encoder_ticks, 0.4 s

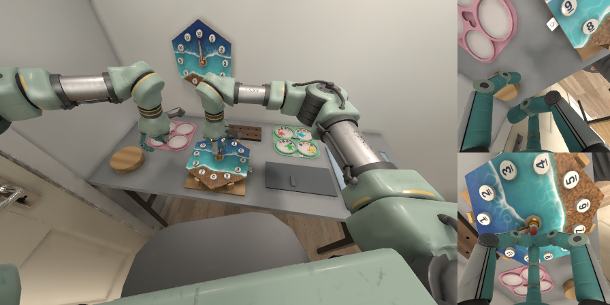R joints 89 16 -89 91 -127 110 111, 508 -26 108, 0 0 -100, -31 95 0, 6, tips 0 -11 133, 9 5 133, -9 6 133. L joints 105 31 -105 102 -122 106 -85, 520 177 151, 10 16 -98, -49 -85 -19, 46, tips 0 -28 102, 28 -16 147, -28 -16 147. Torso joints 374. Base. Camera 104 -11 555, 64 -10 -76, -15 -99 0
3062,2228,1037,3078,607,3305,3307,6,0,-11,133,9,5,133,-9,6,133,3240,2404,857,3204,663,3254,1081,46,0,-28,102,28,-16,147,-28,-16,147,374,0,0,2048

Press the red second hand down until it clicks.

3064,2274,1034,3098,611,3300,3284,35,0,-25,132,22,13,133,-22,13,133,3240,2403,857,3204,663,3254,1081,46,0,-28,102,27,-16,147,-28,-17,147,374,0,0,2048
